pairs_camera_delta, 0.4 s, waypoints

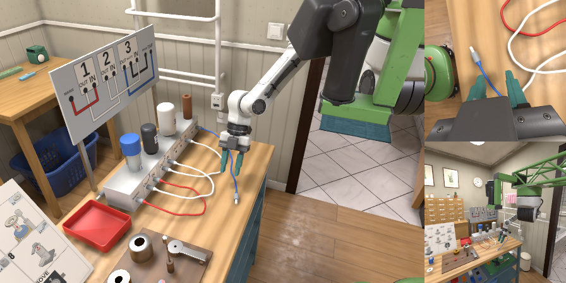R 59 94 981, -16 97 19, -94 -21 29, 38. Base. Camera 712, 0 -81 -58

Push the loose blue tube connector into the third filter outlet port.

position x=+19 y=+34 z=-39 rotation rx=-0.4 ry=-13.7 rz=-9.8 | base forward=+0 left=+0 turn_left=+0.0
